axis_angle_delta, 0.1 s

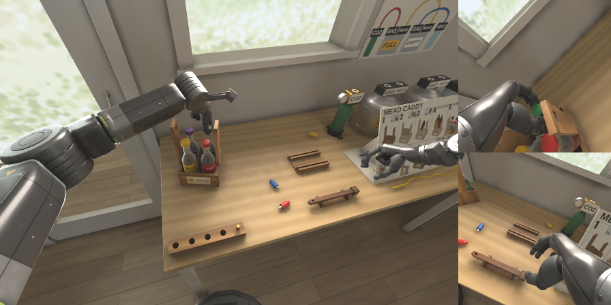R 434 -519 149, -6 33 -94, 99 17 0, 36, tips 15 21 124, 24 72 125, 6 72 125, -10 40 66, -21 39 60. L 620 21 221, -1 -3 -100, -100 5 1, 22, tips 15 -27 124, 24 -65 125, 7 -64 125, -10 -43 56, -22 -42 50. Base. Head -5 46. Camera 73 -11 656, 69 -6 -72, -9 -100 0

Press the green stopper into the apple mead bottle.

right position: 0.0 0.0 0.0; gripper: 3.6; thumb: 0.0 0.0 0.0; index: 0.0 0.0 0.0; middle: 0.0 0.0 0.0; little: 0.0 0.0 -0.1
left position: 0.0 0.0 -1.1; gripper: 0.7; thumb: 0.2 -2.2 -0.7; index: -0.2 1.1 -0.4; middle: 0.0 1.0 -0.4; ring: 0.0 0.0 0.0; little: 0.0 0.0 0.0
base: 0.0 0.0 0.0
